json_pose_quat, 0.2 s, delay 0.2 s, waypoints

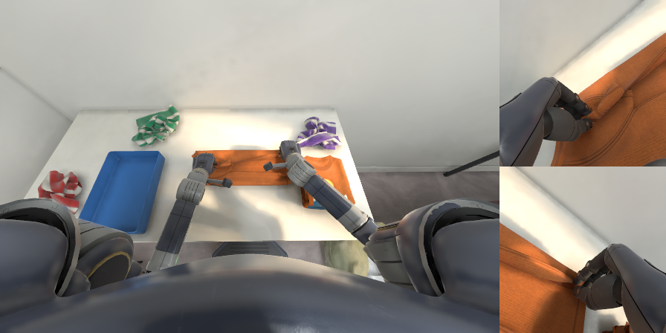R 494 -147 25, 29 0 -96, 96 1 29, 0, tips 15 42 124, 22 54 126, 4 52 125, -13 52 122, -29 54 110. L 429 157 32, 29 0 -96, -96 -1 -29, 0, tips 16 -43 124, 22 -56 127, 4 -53 125, -13 -54 123, -29 -55 110. Base. Head 0 62. Camera 97 0 661, 47 0 -88, 0 -100 0
{"right": {"position": [0.494, -0.147, 0.025], "rotation": [0.105, 0.696, 0.702, 0.106], "gripper": 0.000, "thumb": [0.015, 0.042, 0.124], "index": [0.022, 0.054, 0.126], "middle": [0.004, 0.052, 0.125], "ring": [-0.013, 0.052, 0.122], "little": [-0.029, 0.054, 0.110]}, "left": {"position": [0.429, 0.157, 0.032], "rotation": [0.106, -0.703, 0.696, -0.104], "gripper": 0.000, "thumb": [0.016, -0.043, 0.124], "index": [0.022, -0.056, 0.127], "middle": [0.004, -0.053, 0.125], "ring": [-0.013, -0.054, 0.123], "little": [-0.029, -0.055, 0.110]}, "base": [0.000, 0.000, 0.000], "head": [-0.001, 1.081]}

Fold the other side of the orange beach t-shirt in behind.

{"right": {"position": [0.476, -0.146, 0.024], "rotation": [0.055, 0.702, 0.708, 0.052], "gripper": 0.028, "thumb": [0.015, 0.026, 0.124], "index": [0.021, 0.068, 0.125], "middle": [0.004, 0.067, 0.125], "ring": [-0.012, 0.068, 0.122], "little": [-0.028, 0.069, 0.109]}, "left": {"position": [0.409, 0.154, 0.032], "rotation": [0.055, -0.709, 0.701, -0.052], "gripper": 0.033, "thumb": [0.015, -0.023, 0.124], "index": [0.021, -0.069, 0.126], "middle": [0.005, -0.070, 0.125], "ring": [-0.012, -0.070, 0.122], "little": [-0.028, -0.072, 0.109]}, "base": [0.001, 0.000, 0.000]}
